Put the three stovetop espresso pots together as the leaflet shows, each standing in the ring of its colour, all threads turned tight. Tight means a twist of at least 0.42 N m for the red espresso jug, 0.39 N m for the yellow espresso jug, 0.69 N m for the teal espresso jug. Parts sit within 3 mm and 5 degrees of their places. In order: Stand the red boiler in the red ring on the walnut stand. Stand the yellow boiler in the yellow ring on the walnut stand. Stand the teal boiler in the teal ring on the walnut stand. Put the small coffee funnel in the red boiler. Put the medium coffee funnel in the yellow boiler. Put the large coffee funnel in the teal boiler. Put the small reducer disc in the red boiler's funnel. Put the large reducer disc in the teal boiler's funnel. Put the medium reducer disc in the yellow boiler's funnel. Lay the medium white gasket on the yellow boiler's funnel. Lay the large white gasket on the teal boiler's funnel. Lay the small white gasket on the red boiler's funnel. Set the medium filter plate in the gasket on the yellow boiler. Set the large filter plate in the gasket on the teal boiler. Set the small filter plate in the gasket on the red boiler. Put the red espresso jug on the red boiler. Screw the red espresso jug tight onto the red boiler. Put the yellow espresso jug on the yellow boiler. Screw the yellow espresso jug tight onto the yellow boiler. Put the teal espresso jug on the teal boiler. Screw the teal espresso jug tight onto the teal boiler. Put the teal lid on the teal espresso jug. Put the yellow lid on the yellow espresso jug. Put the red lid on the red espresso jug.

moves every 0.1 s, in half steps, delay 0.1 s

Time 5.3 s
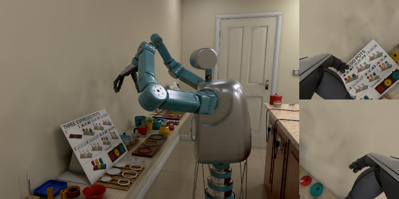C509 R485513661501600500405501531096t515488623i521606624m504606625e551515686 L473535553501600500595500469096t515512623i521394624m504394625e505534491

hold
hold
hold
hold
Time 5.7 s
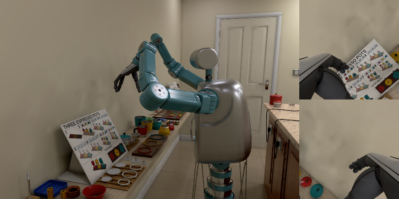C509 R486512661500600500405500531096t515488623i521606624m504606625e549515686 L474534552500600500595500469096t515512623i521394624m504394625e505534491

hold
hold
R500500500 L500500500
Ri501500500
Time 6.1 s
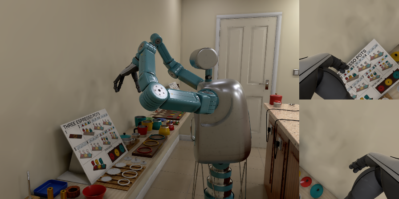C509 R486512661500600500405500531096t515488623i521606624m504606625e549515686 L474534552500600500595500469096t515512623i521394624m504394625e505534491

Ri502500500m501500500
Rm502500500
Rm502500500
Ri501500500
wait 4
Li501500500
Li502500500m501500500
Lm502500500
Li502500500
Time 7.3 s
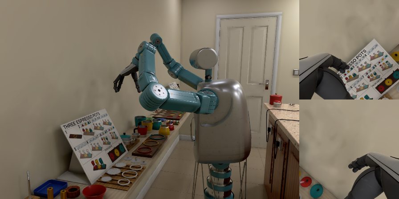C509 R486512661500600500405500531096t515488623i524605624m506606625e549515686 L474534552500600500595500469096t515512623i523395624m505394625e505534491

hold
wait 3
R510512511500498500500t500504501i500492501m500495500e512506521 L508506499500514500500t500496501i500508501m500505500e511502483
R522526526500494500500t500510501i500486501m500489500e527514545 L518514498500530500500t500490501i500513501m500511500e521506465
R538546546500490500500t500511501i500486501m500488500e553524574 L528522494500542500500t500489501i500514500m500512500e526516461
